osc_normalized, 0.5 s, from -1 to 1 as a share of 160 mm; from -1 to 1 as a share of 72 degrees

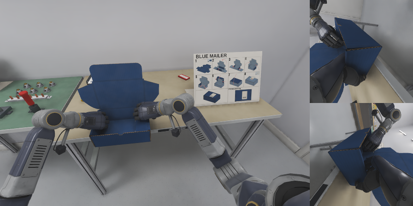R 568 -91 911, 65 4 -76, 5 100 9, 44, tips 15 21 125, 21 85 125, 4 73 125, -12 73 122, -28 74 109. L 598 125 883, 68 0 -74, 14 98 13, 8, tips 14 -35 124, 21 -61 124, 4 -55 125, -13 -54 121, -28 -57 110. Base. Camera 115 -23 1361, 76 -20 -62, -26 -97 0

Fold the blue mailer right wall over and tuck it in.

[-0.024, -0.055, -0.097, -0.154, -0.027, -0.069, 0.42, 0.005, 0.051, -0.012, -0.008, -0.055, 0.000, 0.004, -0.015, -0.005, 0.000, 0.007, 0.001, 0.000, 0.007, 0.001, 0.000, 0.000, 0.000, 0.000, 0.000, 0.000, 1.00, -0.006, 0.005, 0.004, 0.000, 0.000, 0.000, 0.005, 0.007, -0.005, 0.000, 0.000, 0.000, 0.000, 0.000, 0.000, 0.000, 0.000, 0.000]
